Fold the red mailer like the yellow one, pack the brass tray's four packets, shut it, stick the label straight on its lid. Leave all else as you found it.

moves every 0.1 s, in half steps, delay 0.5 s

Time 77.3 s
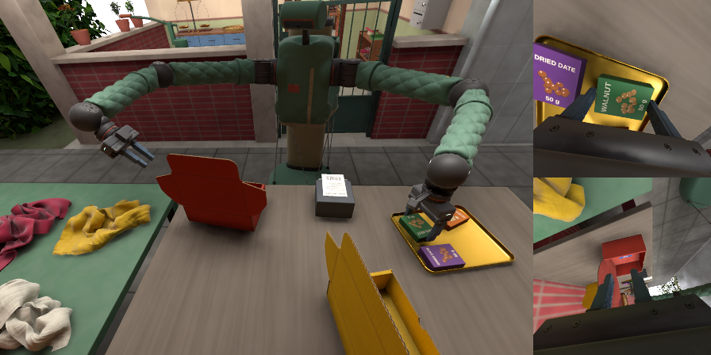C540 R393611413569570483524500597030e369579548 L605653368500600500478500598087e679593471

L486418505
L470408508500504500500e476462489
L441418513500506500500
L420440519500508500500
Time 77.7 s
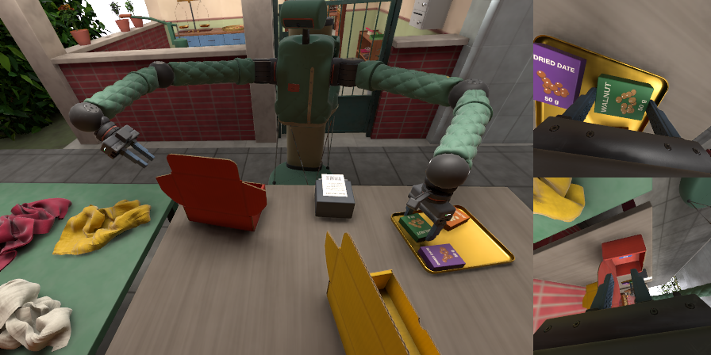C540 R393611413569570483524500597030e369578548 L605653368501600500478500598084e679593470

L403468524500510500500
L395488525500510500500e444492467
L394500523500510500500e442494469
L394500523500510500500e435494467
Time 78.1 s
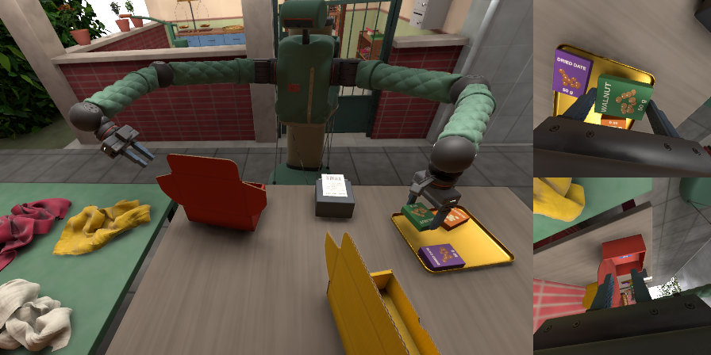C540 R393611413569570483524500597030e369578548 L602639369500600500479500598084e677588470

L395502525500510500500e434496468
L397500523499510501500e436500471
L394498523499510501500e429500470
L395502525500510500500e425500471
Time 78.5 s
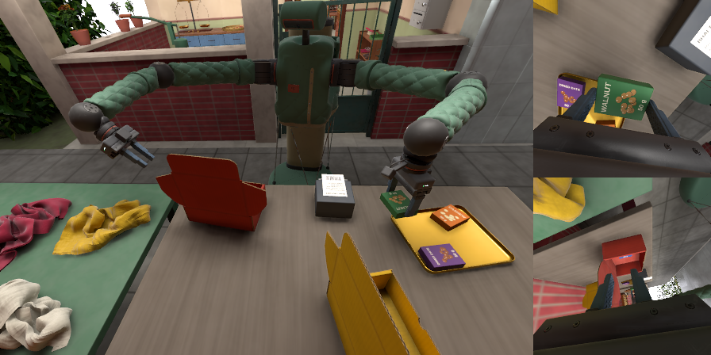C540 R393611413569570483524500597030e369578548 L583630373501600500485500599084e669584465

L393502524500512500500e419502471
L397502523500510500500e425502476
L395500525500510503500e418502475
L395502525499510501500e415500477
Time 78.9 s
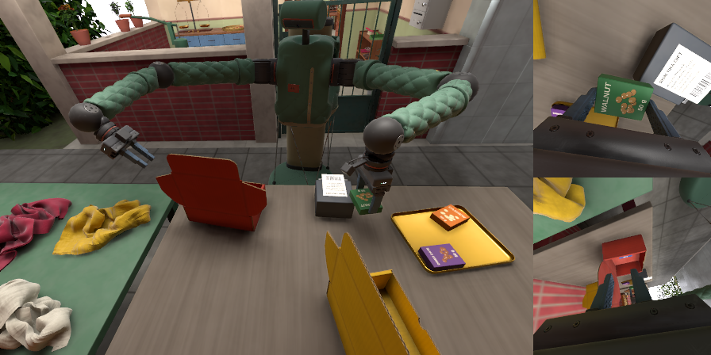C540 R393611413569570483524500597030e369578548 L560630377501600500493500600084e656582459

L397502523500510500500e412502480
L395500525500510500500e409500483
L395500525500512500500e410502487
L395502525499512501500e404506487
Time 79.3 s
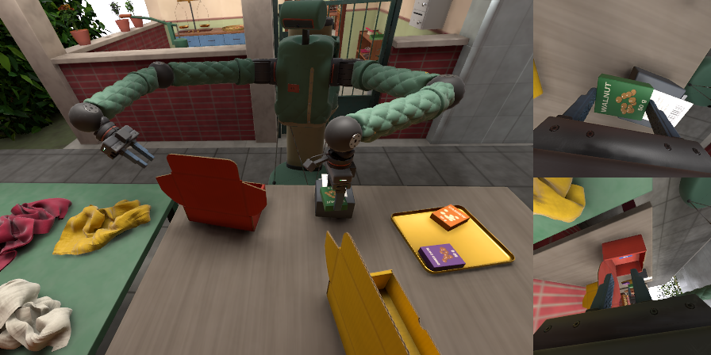C540 R393611413569570483524500597030e369578548 L538631382501600500500500600084e641582454

L397502523499510501500e406506491
L397502523499510501500e400502494
L397500523500510500500e400504499
L394498523501510501500e394506502
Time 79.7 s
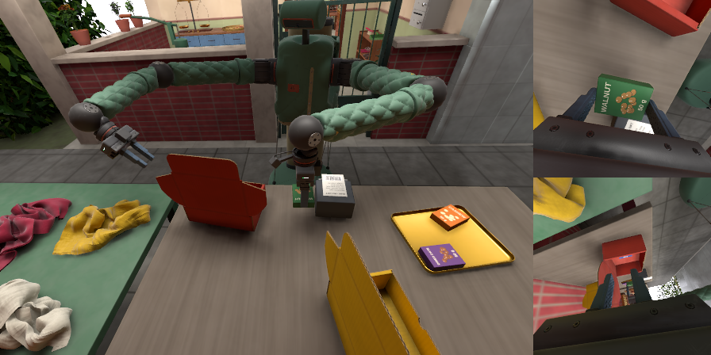C540 R393611413569570483524500597030e369578548 L516631387501600500508500600084e624581450

L395500525499510501500e394506505
L404502522499510501500e399508508
L427516518499508501500
L460530509
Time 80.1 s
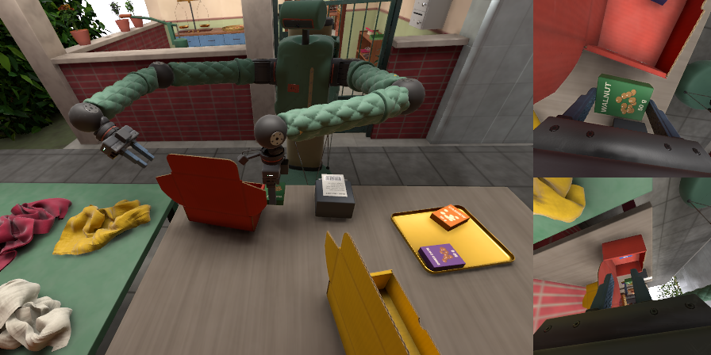C540 R393611413569570483524500597030e369578548 L491631392501600500517500599084e601581448

L486524505
hold
hold
hold
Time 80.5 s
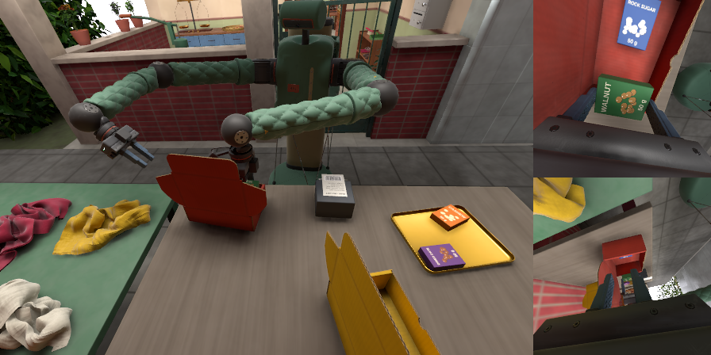C540 R393611413569570483524500597030e369578548 L471632396501600500523500597084e585581449

hold
hold
L506500500
R506498500
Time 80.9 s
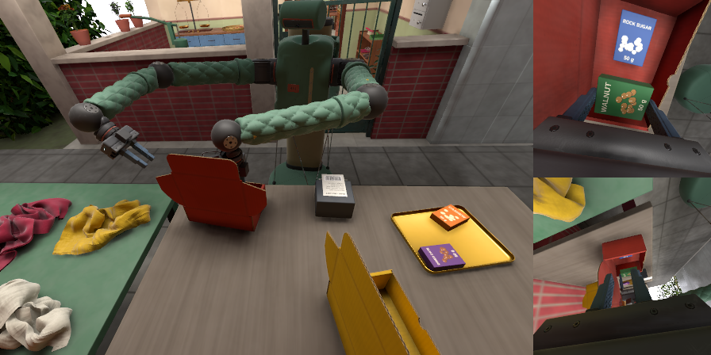C540 R393611413569570483524500597030e369578548 L466636397500600500524500597084e581584450

hold
L503498500
hold
hold
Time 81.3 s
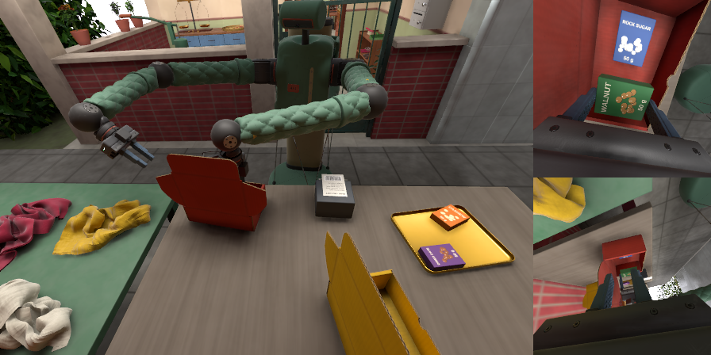C540 R393611413569570483524500597030e369578548 L466636397500600500524500597084e580584450

L501526501
L501552501500502500500
L501572501e493538498
L501570501501500501500e493536498
L501558504
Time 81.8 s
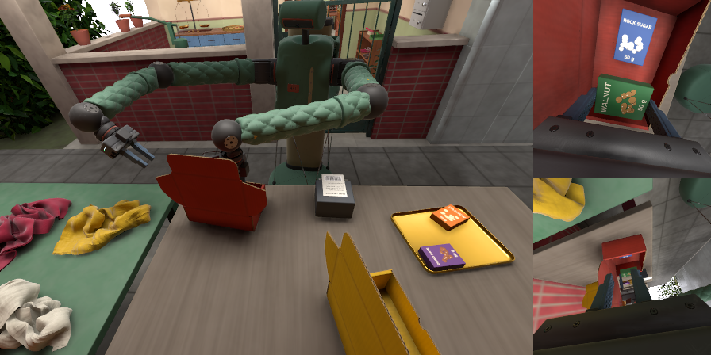C540 R394611413569570483524500597030e369578548 L466636397500600500524500597084e581584450

L501536501
L501516501
L503506503500500500511
L503500503
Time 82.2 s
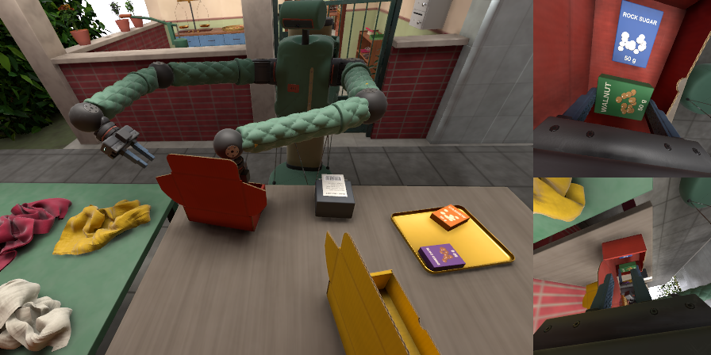C540 R394611413569570483524500597030e369578548 L466645397501600500525500597084e581588449

hold
hold
L503494500
L503472500
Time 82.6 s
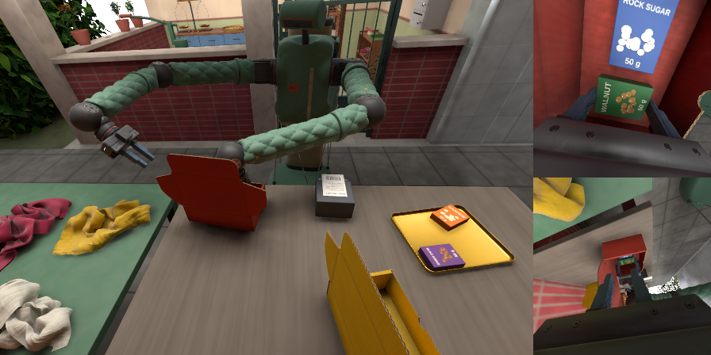C540 R394611413569570483524500597030e369578548 L466654397500600500525500597084e581593449

L501444501
L501416501e491460505
L511406501e496454504
L543426494e530466500
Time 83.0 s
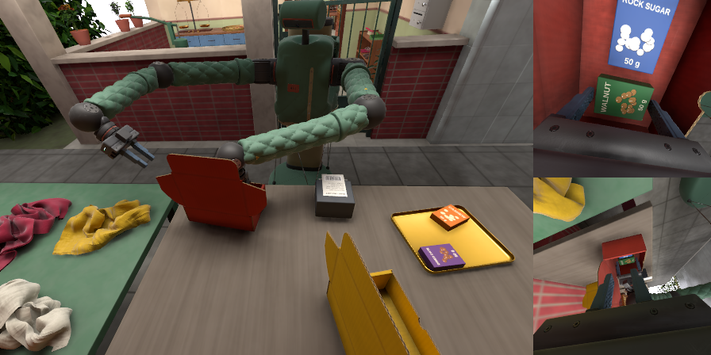C540 R394611413569570483524500597030e369578548 L466654397500600500525500597095e581593449

L579458485e563482495
L601482481e581496491
L606490483e585504493
L607496478e587502497
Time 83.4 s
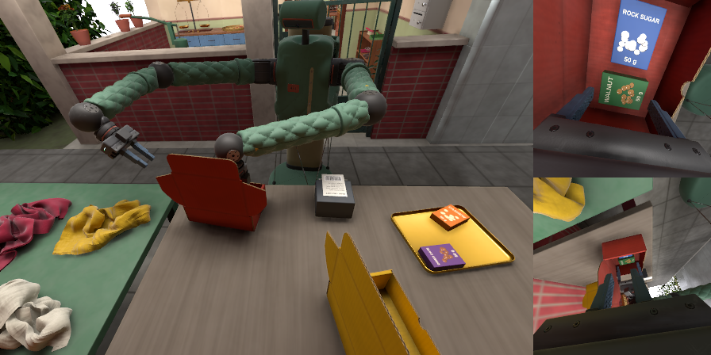C540 R394611413569570483524500597030e369578548 L466644397500600500525500597095e581588449

R501500501 L606498477
L606500471500496500500
L604502468500494500500e571508503
L601504462500492500500e565506506
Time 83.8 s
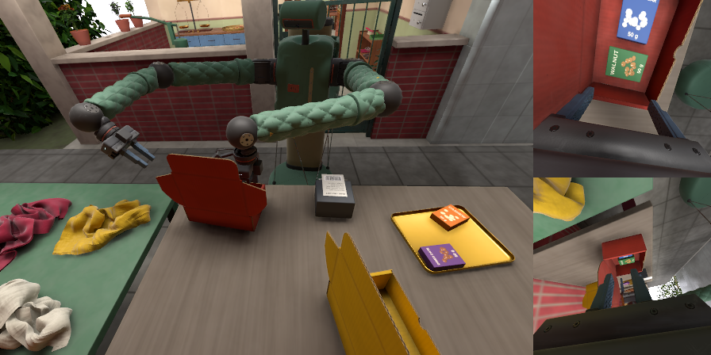C540 R394611413569570483524500597030e369578548 L479633394500600500525500597095e593582448

L601506460500492500495e559508506
L603508458500492500500e558510507
L600508458500492500495e553510508
L601508457500490500495e552512510
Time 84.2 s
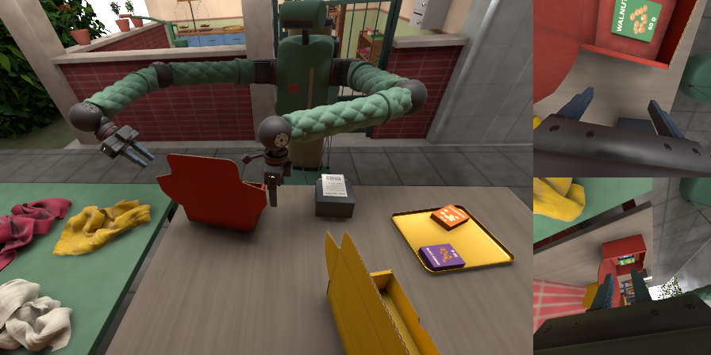C540 R393611413569570483524500597030e369578548 L501632389500600500524500597095e613582448

L598508457500490500500e548510511
L600508458500490500495
L597508458500490500500
L603508455499490499497
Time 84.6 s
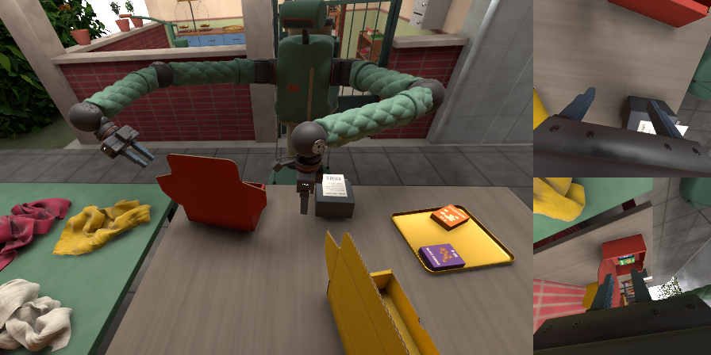C540 R394611413569570483524500597030e369578548 L522633381500600500519500598090e628583450

L601508457499492499500e532506509
L600508458500492500500e531504510
L597508458500490500500e528510510
L595508459500490500500e524512508
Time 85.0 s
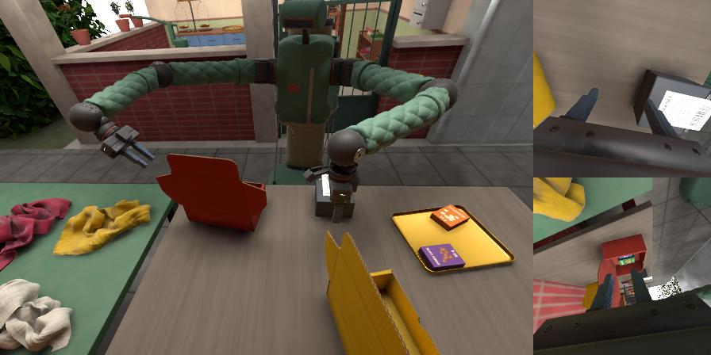C540 R394611413569570483524500597030e369578548 L542635372500600500512500599080e639585453

L601508457500490500500e519508507
L601508457500490500500e515510505
L597506458499492499500e511508506
L598506460499492499500e506510500
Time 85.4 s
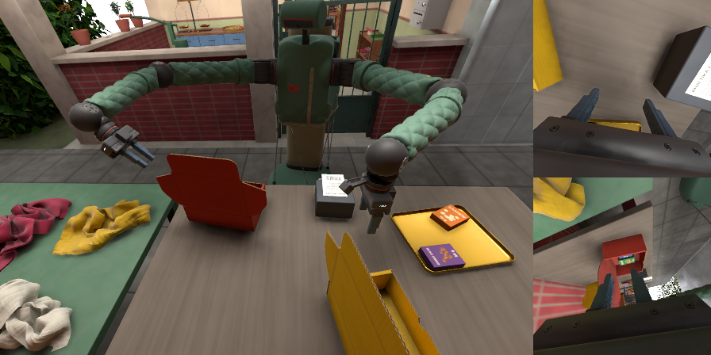C540 R394611413569570483524500597030e369578548 L564637362500600500505500600077e649586456

L594506461499492499500e500510497
L581506464500492500500e493510495
L571506471500492500500e490510495
L540506485e489508494
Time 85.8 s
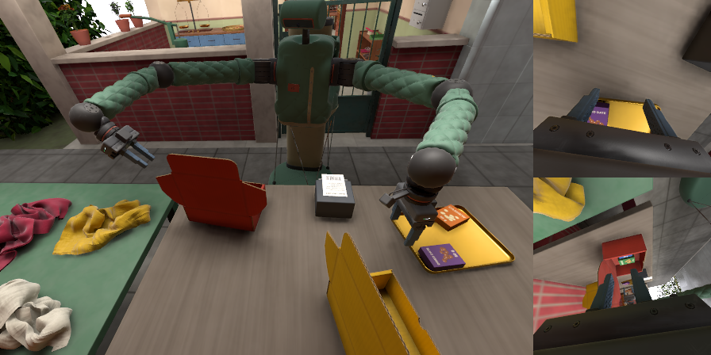C540 R394611413569570483524500597030e369578548 L584638353500600501498499600077e654588458

L513500496e492502500
hold
hold
hold
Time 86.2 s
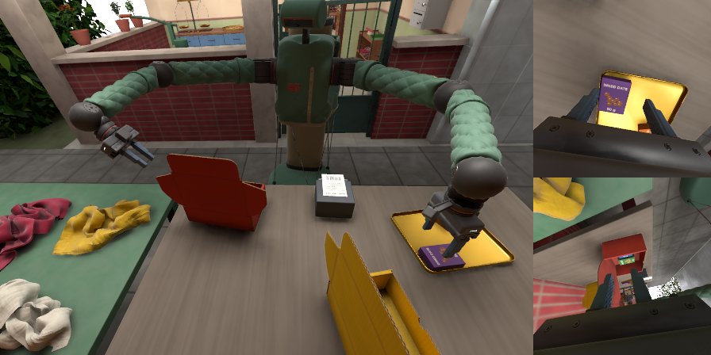C540 R394611413569570483524500597030e369578548 L603640344500600501492499600077e657589459

hold
R500500503 L500500503
R498500504 L497500503
hold
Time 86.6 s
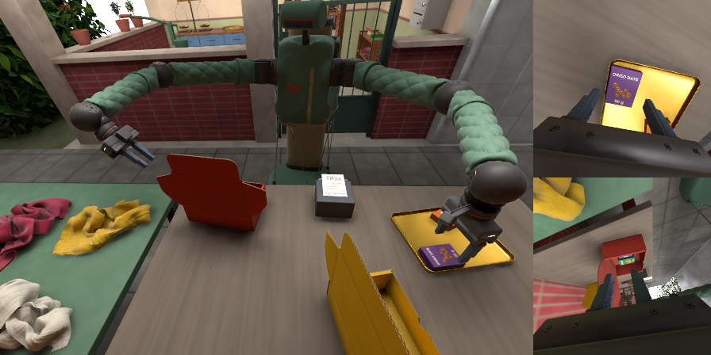C540 R394611413569570483524500597030e369579548 L608640342500600501490499600077e657589459

hold
hold
L501518501
L501534501497500500500
L503546500497502500500
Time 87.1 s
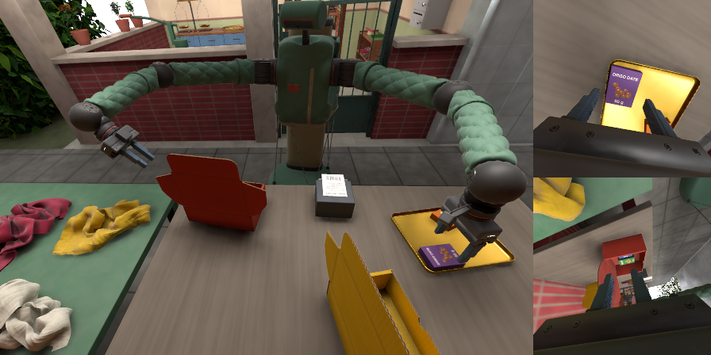C540 R394611413569570483524500597030e369578548 L608640342500600501490499599077e657589459

L504546502499502501495
L503544503
L501534501500500500500
L500518503
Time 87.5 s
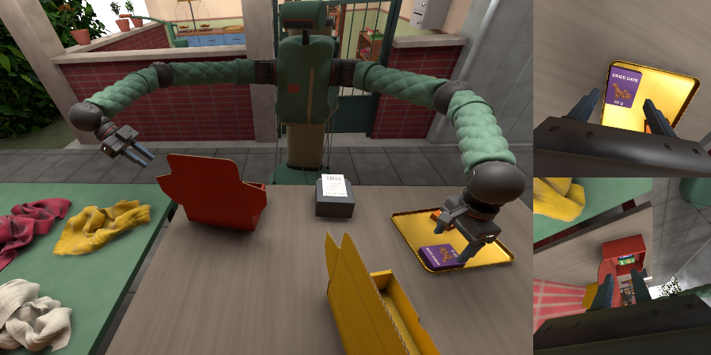C540 R393611413569570483524500597030e369578548 L608641342500600501490499600077e657590459

L500506503500500500495
hold
L501500501500500500495
L500498500
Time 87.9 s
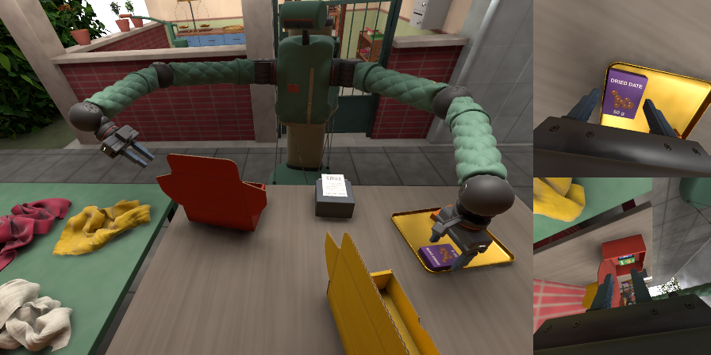C540 R393611413569570483524500597030e369579548 L608651342500600499491500600077e658594459

L500498500500500500495
hold
L500494503500500500495
L500472503e490484498
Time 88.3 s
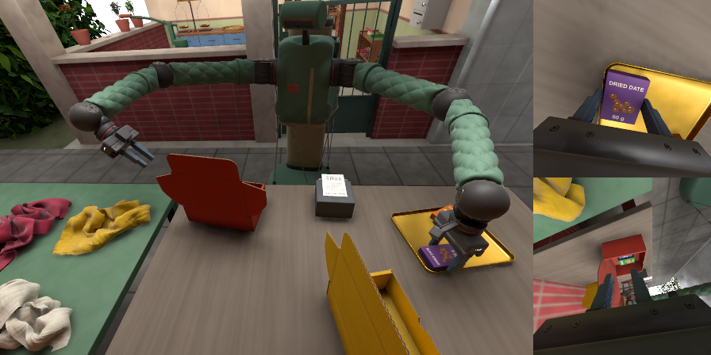C540 R393611413569570483524500597030e369579548 L608653342500600500491500600067e658596459

L498444504e489472497
L488418508e486464496
L471410516500502500500e485464498
L446420527500506500500
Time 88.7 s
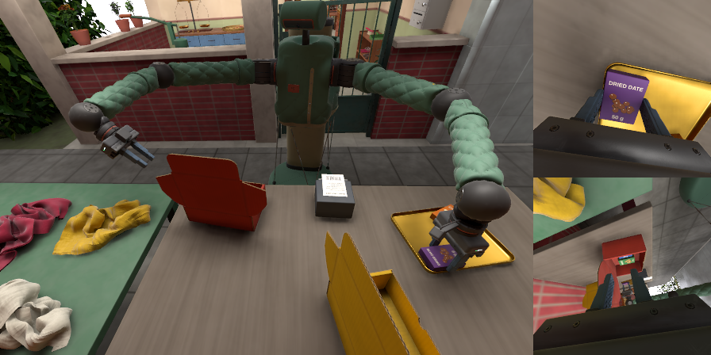C540 R393611413569570483524500597030e369579548 L608653342500600500491500600063e658596458

L427442536500508500500
L412468542500508500500
L403486545500508500500e475494490
L399496546500510500500e471496489
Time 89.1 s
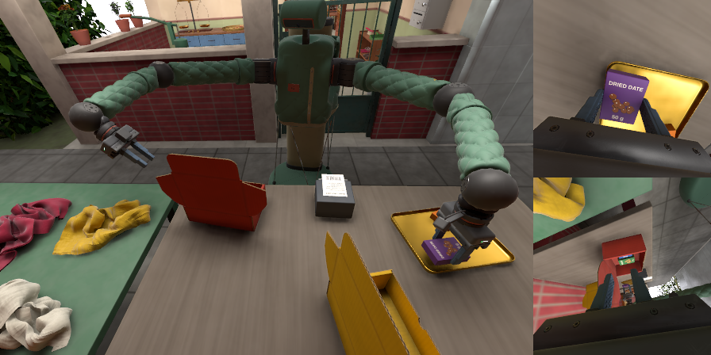C540 R393611413569570483524500597030e369578548 L607643343500600500491500600062e658590459

L400498547500510500500e467496487
L403500548500508500500e462498485
L403500545501508501500e461502487
L399500546501510501500e457502485
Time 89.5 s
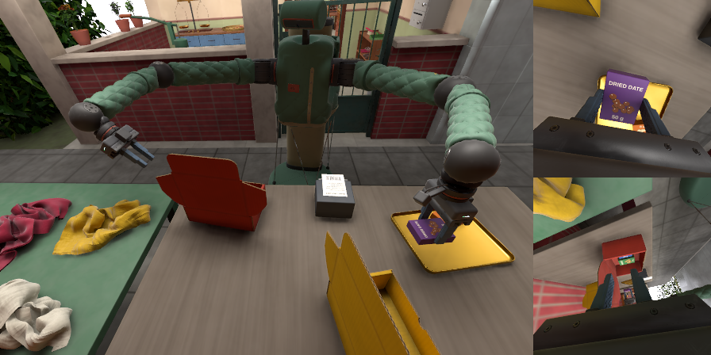C540 R393611413569570483524500597030e369578548 L593630349500600499496501600062e656585459

L400502547501510501500e454500485
L403500548500510500500e451500485
L406500545500508500500e448502485
L404498546500508500500e447500486
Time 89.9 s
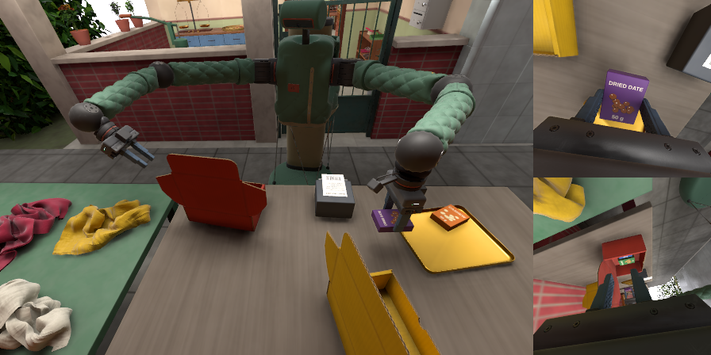C540 R393611413569570483524500597030e369578548 L572630358501600499502501600062e651583457

L401500546500510500500e441500486
L401500546500510500500e434502484
L401500546501510501500e433502485
L404500546500508503500e433504485
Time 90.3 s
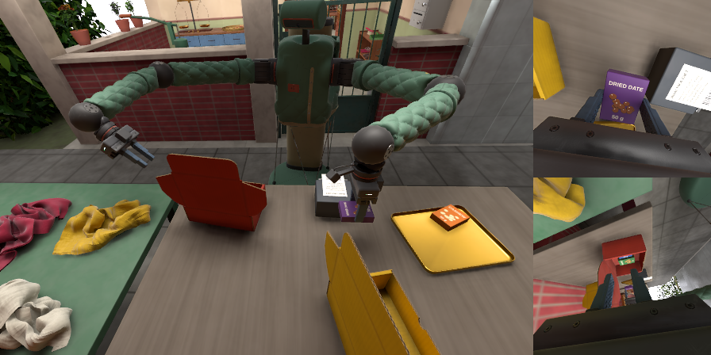C540 R393611413569570483524500597030e369578548 L551630368500600500509500600062e643583454

L404500546499508501500e433504488
L399500546500508500500e424500491
L400500542500508500500e416500490
L401500536e417502494
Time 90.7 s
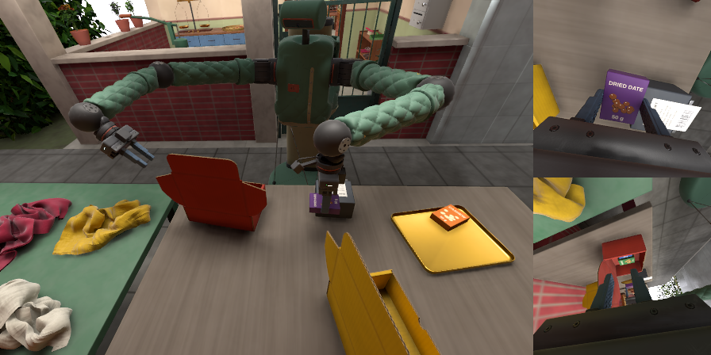C540 R393611413569570483524500597030e369578548 L530630377501600499516500599062e632582451

L398502533500504503500e408506494
L397500529e404502498
L395500527
L395500527
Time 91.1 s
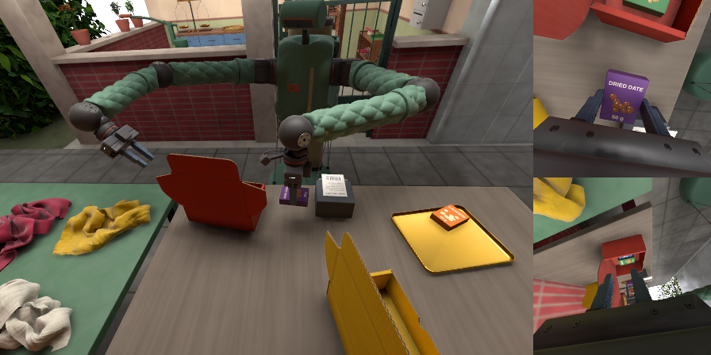C540 R393611413569570483524500597030e369578548 L509630387500600500522500598062e618581449

L397502526
L398502525e390504513
L395502525e386500520
L398500525e387502524
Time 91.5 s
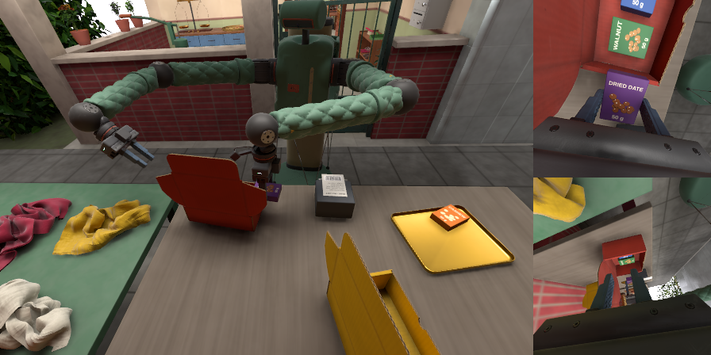C540 R393611413569570483524500597030e369578548 L487631393500600500525500597062e601581448

L403504524
L427516518
L460530509
L487524504
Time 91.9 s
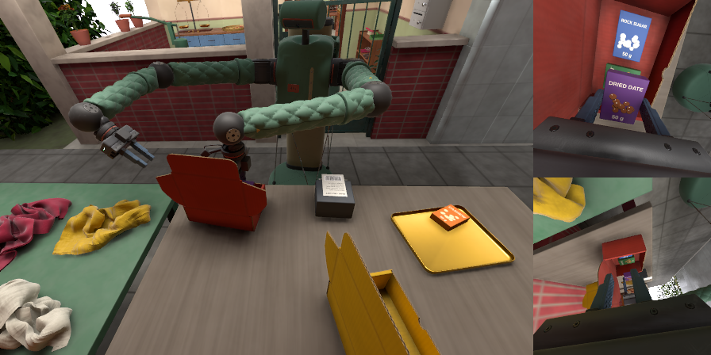C540 R393611413569570483524500597030e369578548 L465631398499600500525500597062e580582450

L498508504500500500500
L503498503
hold
hold
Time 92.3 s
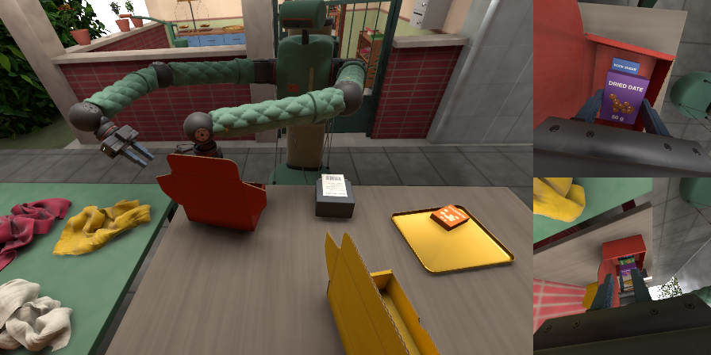C540 R393611413569570483524500597030e369578548 L445633403500600500525500597062e560583455

hold
L506498500
R506498500 L507498499
hold
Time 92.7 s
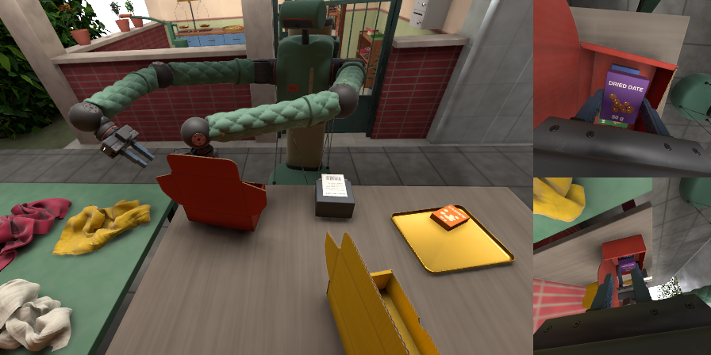C540 R393611413569570483524500597030e369578548 L443636403500600500525500597062e558584455

hold
R501500501
hold
L501508501
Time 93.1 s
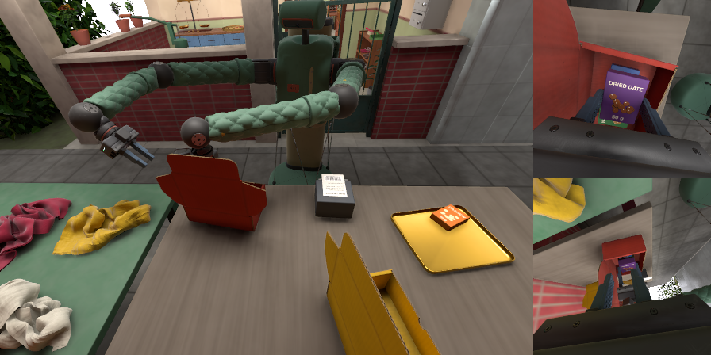C540 R393611413569570483524500597030e369578548 L443636403500600500525500597062e558585455

L501526501
L501542501
L501548501e487522501
L501542501499500499500e483520502
L501532501
L503522503500500500500
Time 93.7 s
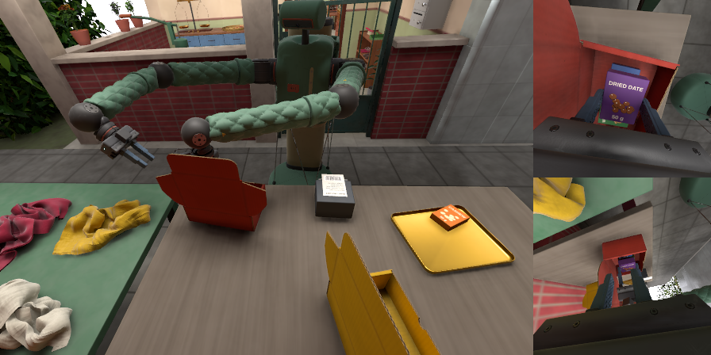C540 R393611413569570483524500597030e369578548 L443636403500600500525500597062e559585455

hold
L501502501500500500510
L501500501
L501500501500500500500
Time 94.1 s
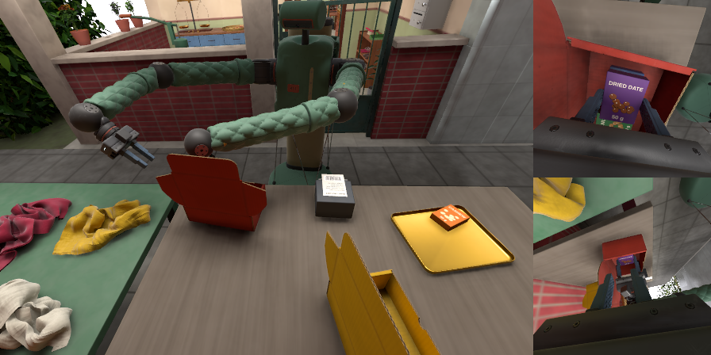C540 R393611413569570483524500597030e369578548 L443645403500600500525500597062e558589455

hold
L504486502
L504458502
L513436499
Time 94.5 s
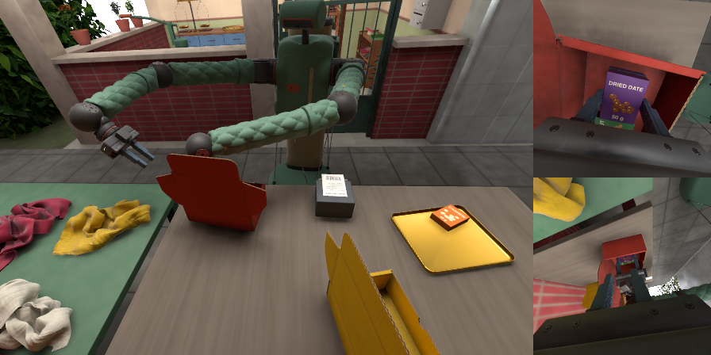C540 R394611413569570483524500597030e369578548 L443648403500600500525500597062e558591455

L533428495e523464498
L564440488e550468487
L590466483e576482480
L609488477e595498476
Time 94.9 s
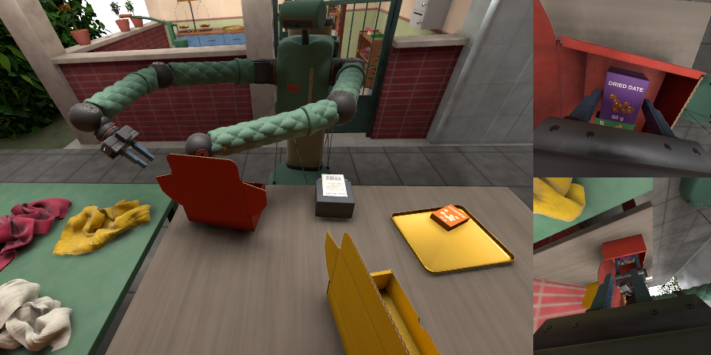C540 R393611413569570483524500597030e369578548 L443647403500600500525500597072e558590455

L612498477e597504479
L610498479e597502485
L610496479e595504489
L613496479e592506492
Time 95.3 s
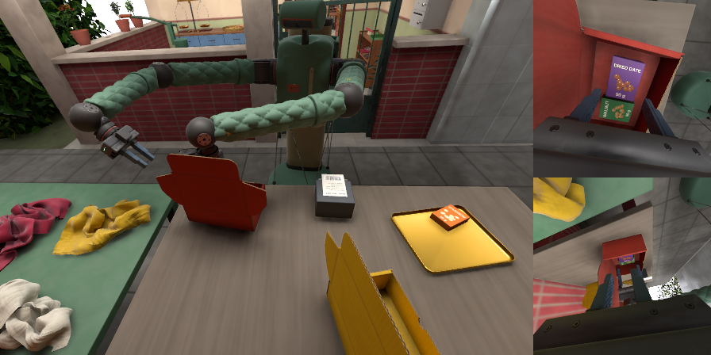C540 R394611413569570483524500597030e369578547 L449634401500600499525501597072e565583454

L614498477e594508496
L616498479500496500506e591502499
L614500483500494500500e588504501
L613502484501492499500e587506507
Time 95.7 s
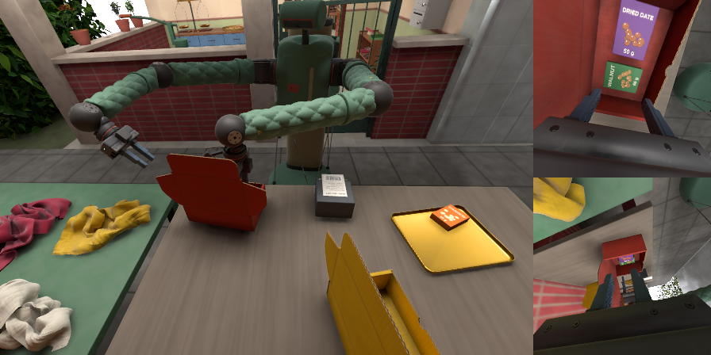C540 R393611413569570483524500597030e369578548 L472633396500600499525501597072e587581449

L614506486501488499500e587508510
L615506487500486500500e590510513
L614506489500484500500e587510516
L617508489500484500500e588510520
